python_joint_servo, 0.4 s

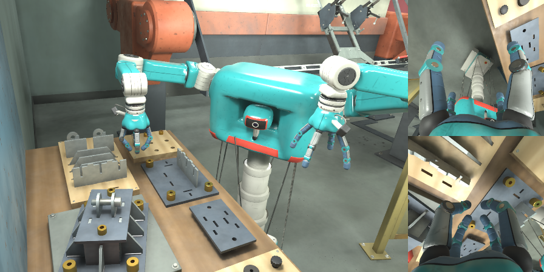R joints 88 61 -70 93 -81 93 96, 500 -258 120, -1 0 -100, -71 71 1, 27, tips 0 -21 123, 20 0 123, 0 20 123, -20 0 123. L joints 110 76 -80 105 -63 98 40, 420 287 242, 0 0 -100, 98 -22 0, 126, tips 0 73 123, 73 0 123, 0 -73 123, -73 0 123. Torso joints 401. Base. Camera 1209 378 616, -79 -43 -43, -51 86 7
right.servo_j([1.530, 1.058, -1.230, 1.615, -1.414, 1.632, 1.671])
right.gripper.move(0.027)
right.move_thumb(0.000, -0.021, 0.123)
right.move_index(0.020, 0.000, 0.123)
right.move_middle(0.000, 0.020, 0.123)
right.move_ring(-0.020, 0.000, 0.123)
left.servo_j([1.912, 1.335, -1.401, 1.833, -1.108, 1.703, 0.703])
left.gripper.move(0.126)
left.move_thumb(0.000, 0.073, 0.123)
left.move_index(0.073, 0.000, 0.123)
left.move_middle(0.000, -0.073, 0.123)
left.move_ring(-0.073, 0.000, 0.123)
torso.move(0.401)
base.move(0.000, 0.000, 0.000)

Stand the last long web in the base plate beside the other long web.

right.servo_j([1.528, 1.029, -1.254, 1.376, -1.441, 1.631, 1.756])
right.move_index(0.021, 0.000, 0.123)
